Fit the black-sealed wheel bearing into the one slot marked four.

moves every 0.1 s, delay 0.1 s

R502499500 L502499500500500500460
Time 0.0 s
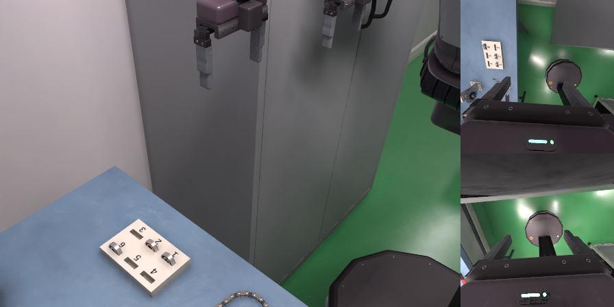C540 R563607480500600500566500575110e640517502 L504591411500600500566500575110e564524365

L499502495500500500460e500499502
L495505488500500500460e503497502
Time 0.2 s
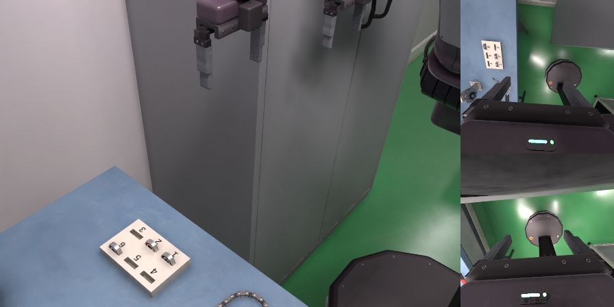C540 R563607480500600500566500575110e640517502 L504592411500600500566500575110e564524365

R501500500 L490510480e502500499
L485515472e497505494
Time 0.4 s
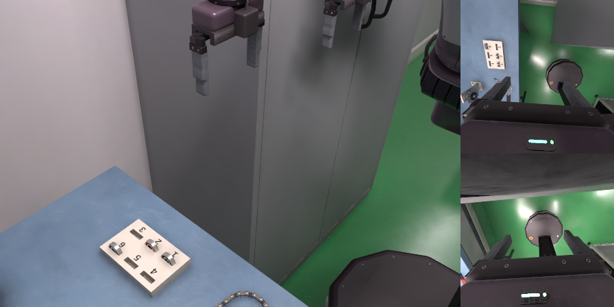C540 R563607480500600500566500575110e640517502 L502593408501600500566499575105e565524366

L481520466500500501460
L480522464500500501460
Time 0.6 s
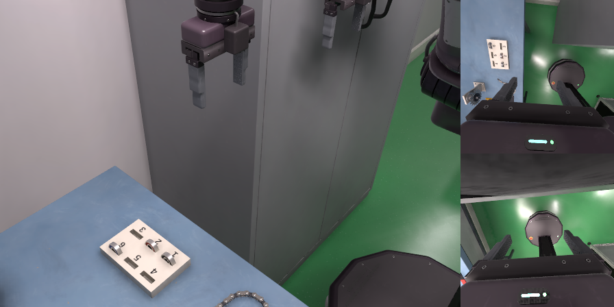C540 R563607480500600500566500575110e640517502 L498597401501600500566499575076e565525364

L481524464499499500462
L481525466
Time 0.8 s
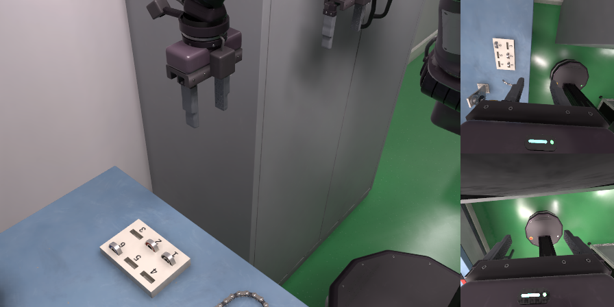C540 R563608480500600500566500575110e640517502 L492604390501600500566499575040e562528361

L482526467
L483528468500500501500
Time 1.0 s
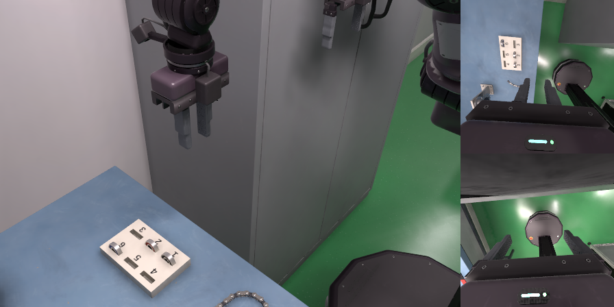C540 R563608480500600500566500575110e640517502 L489609385501600500566499575031e560530360

L484531469
L485534472
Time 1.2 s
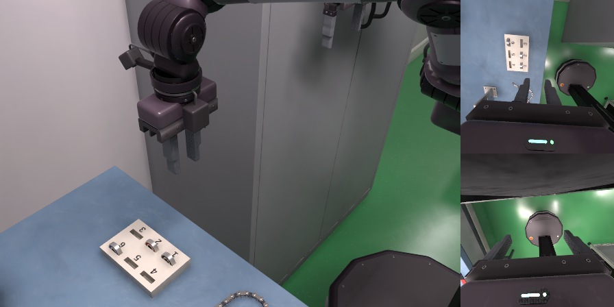C540 R563608480500600500566500575110e640517502 L484616378501600500566499575031e558533358

L487537475e484516496
L489540479
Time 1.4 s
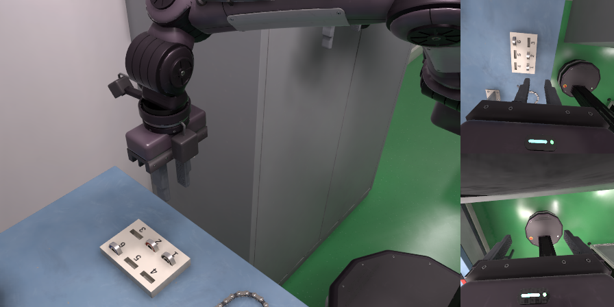C540 R563607480500600500566500575110e640517502 L480626370501600500566499575031e553538356

L493540486
L497538492
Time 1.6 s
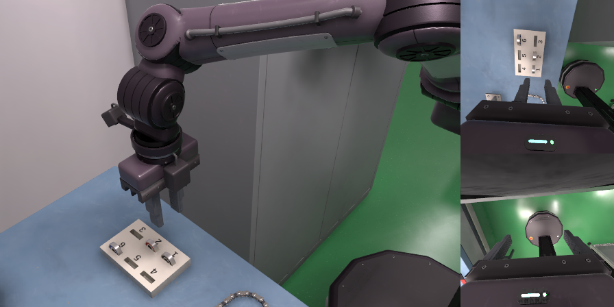C540 R563608480500600500566500575110e640517502 L478633367501600500566499575031e552540355

L499532496499499501500
R502499500 L501523499
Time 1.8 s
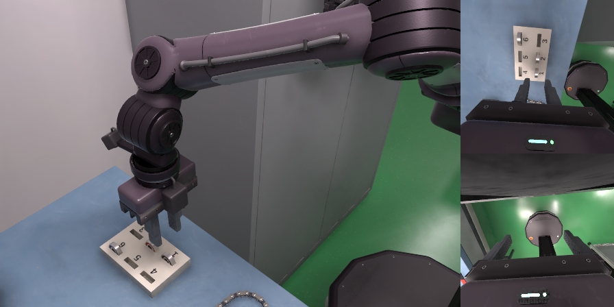C540 R563608480500600500566500575110e640517502 L478642365501600500566500576031e549545353

L502514500
L502506500
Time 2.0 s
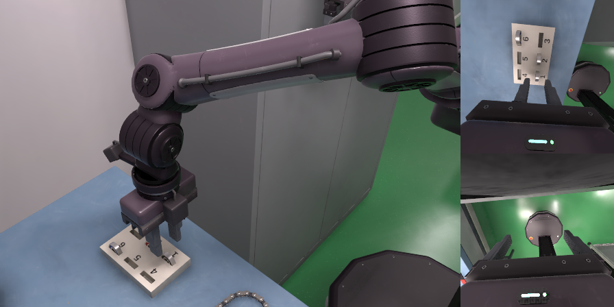C540 R563607480500600500566500575110e640517502 L478647365500600499565500576031e547549352

hold
L502500500
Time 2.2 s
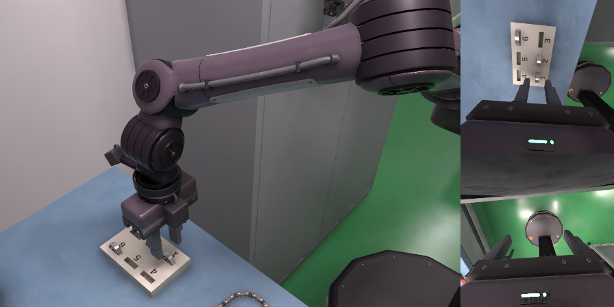C540 R563607480500600500566500575110e640517502 L478648365500600499565500576031e547549352

hold
hold
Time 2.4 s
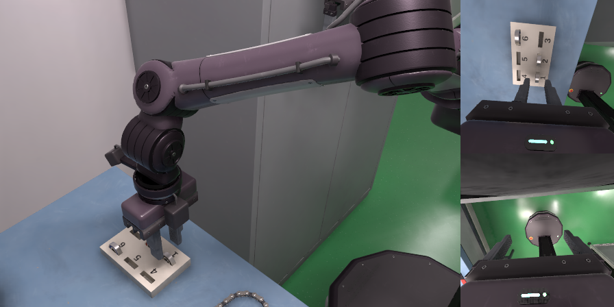C540 R563607480500600500566500575110e640517502 L478648365500600499565500576031e547549352

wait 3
L503497500
hold
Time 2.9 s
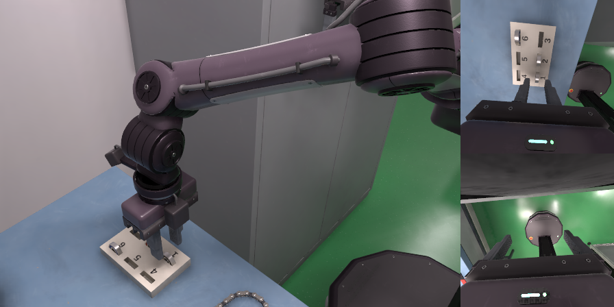C540 R563607480500600500566500575110e640517502 L478648365500600499565500576031e548549352

hold
hold
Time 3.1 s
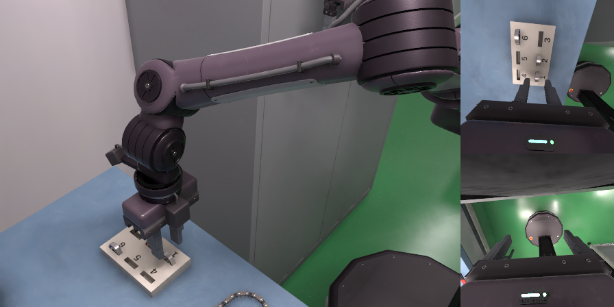C540 R563607480500600500566500575110e640517502 L478647365500600499565500576031e548549352

L501503501
L501508500501500500500
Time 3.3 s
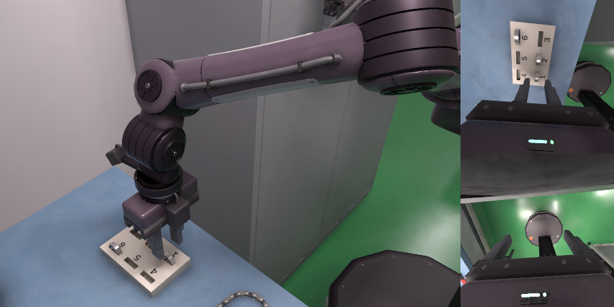C540 R563607480500600500566500575110e640517502 L478647365500600499565500576031e547549352

L502510500
L502510500
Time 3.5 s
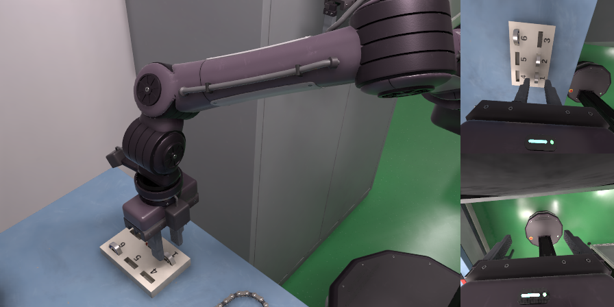C540 R563607480500600500566500575110e640517502 L478649365500600500565500576031e547550351

L502508500
L502505500
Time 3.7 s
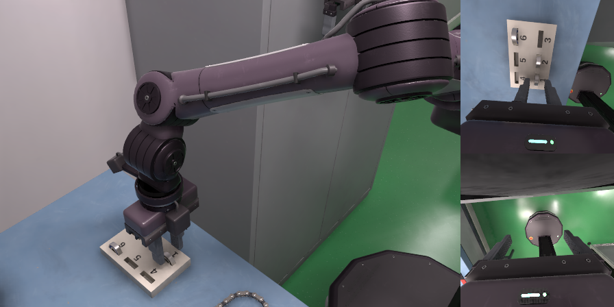C540 R563607480500600500566500575110e640517502 L478652365500600500565500576031e547551351

hold
hold
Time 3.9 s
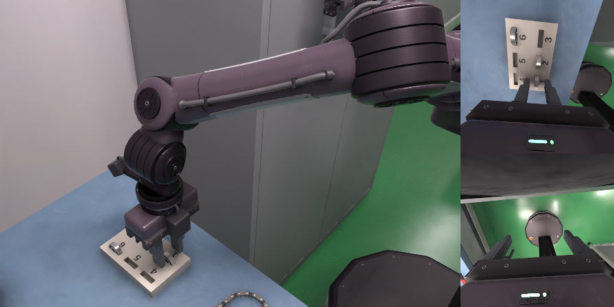C540 R563607480500600500566500575110e640517502 L478653365500600500565500576031e546552351

L502499500500500500469
hold
hold
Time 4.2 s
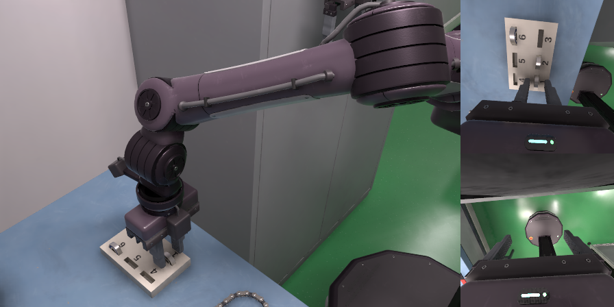C540 R563607480500600500566500575110e640517502 L478653365500600500565500576031e546552351

hold
hold
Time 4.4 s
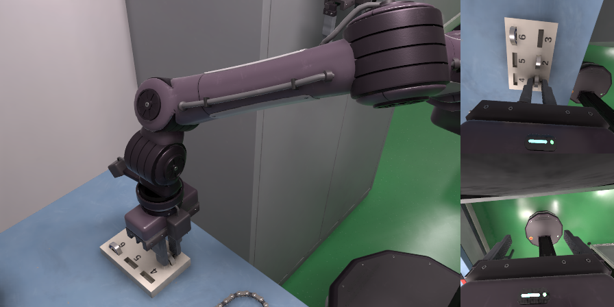C540 R563607480500600500566500575110e640517502 L478653365500600500565500576011e546552351

hold
hold
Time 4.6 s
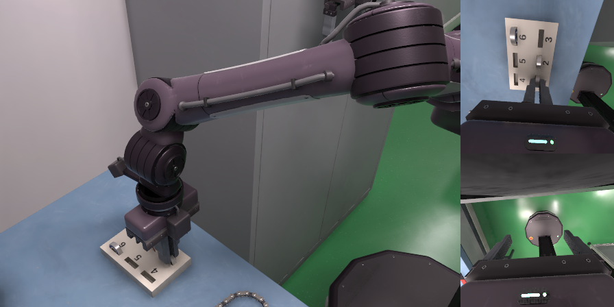C540 R563607480500600500566500575110e640517502 L478653365500600500565500576008e546552351

hold
L501496500
L501493500
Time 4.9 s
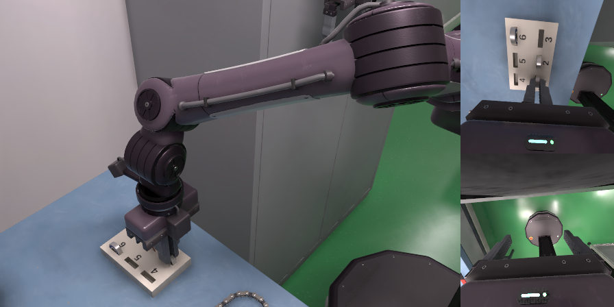C540 R563607480500600500566500575110e640517502 L478653365500600500565500576008e546552351

L502489500
L502487499
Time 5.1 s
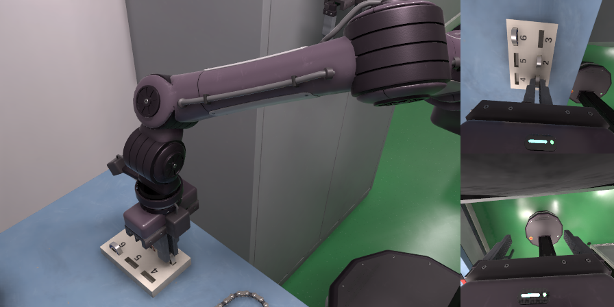C540 R563607480500600500566500575110e640517502 L478652365500600500565500576008e546551351

L500487498
L498490496
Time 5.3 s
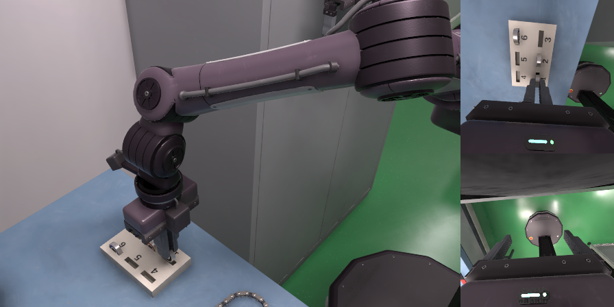C540 R563607480500600500566500575110e640517502 L478649365500600500565500576008e547550351

L494492491
L489494486
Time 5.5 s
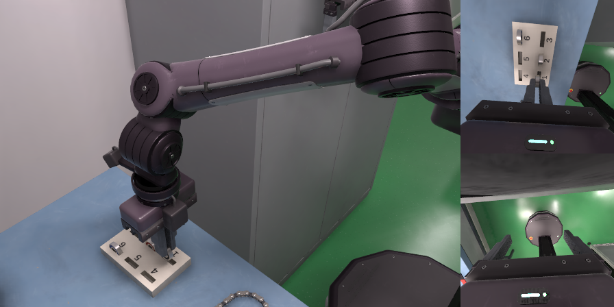C540 R563607480500600500566500575110e640517502 L477647364500600500565499576008e547549352

L488497485
L489500486
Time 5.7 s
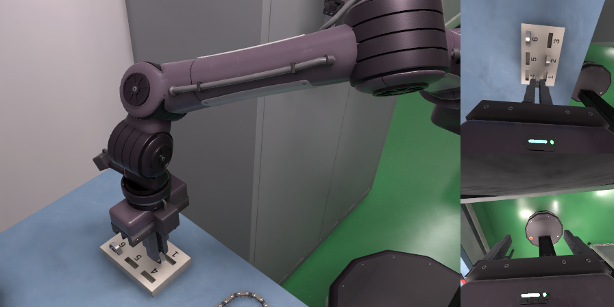C540 R563607480500600500566500575110e640517502 L474646360500600500565499576008e546550353

L493503490
L497505494
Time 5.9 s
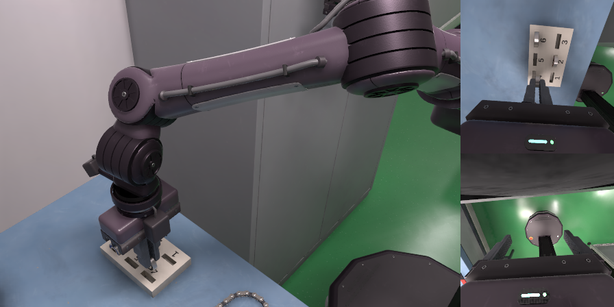C540 R563608480500600500566500575110e640517502 L471647358501600500565499576008e544551354

L500504497
L501502499
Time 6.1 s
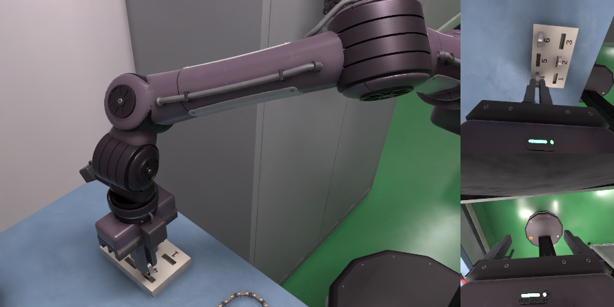C540 R563607480500600500566500575110e640517502 L471648357500600500565499576008e543552354

hold
hold
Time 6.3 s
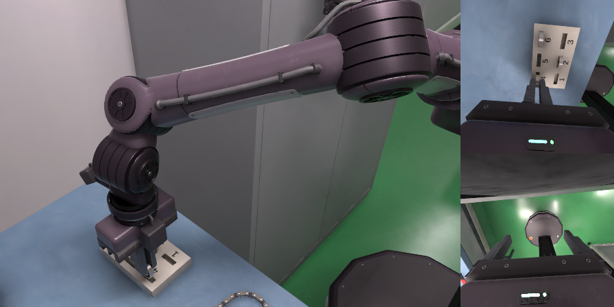C540 R563607480500600500566500575110e640517502 L470649356500600500565500576008e543552354

hold
L502500500
L502502500499499500500
L502503500
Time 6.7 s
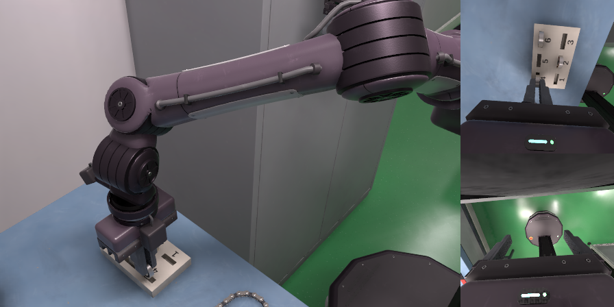C540 R563607480500600500566500575110e640517502 L470649356500600500565500576008e543552354

L502503501
L502503500
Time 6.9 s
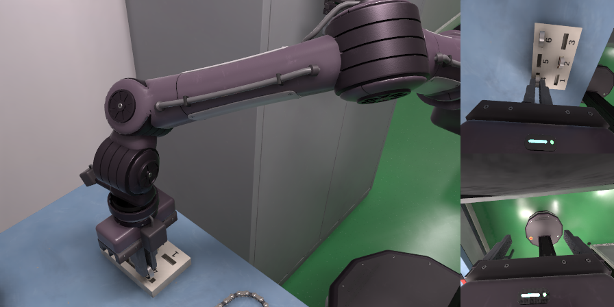C540 R563607480500600500566500575110e640517502 L470650356500600499564500577008e542553354

L502504500
L502504500
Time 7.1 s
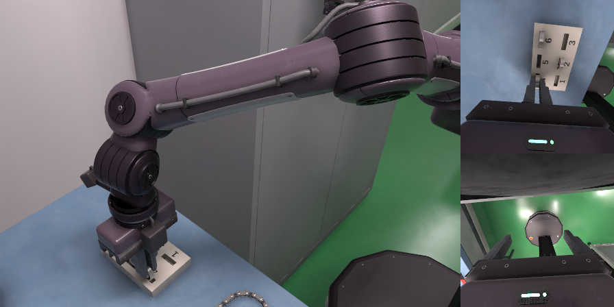C540 R563607480500600500566500575110e640517502 L470651357500600500564500577008e542553354

L502504500
L502503500
